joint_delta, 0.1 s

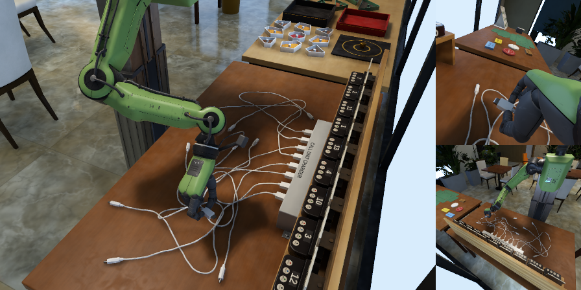R joints -13 45 99 -89 121, 351 -533 874, 22 -15 -96, -28 -96 9, 6, tips 18 32 106, 18 61 108, 6 45 63, -10 43 55. Torso joints 801. Base. Camera 541 -1013 1536, -24 72 -65, 95 32 1

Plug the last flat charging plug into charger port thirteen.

R499500501499501494t501507497i501492496m500499500r500500500 B501500561
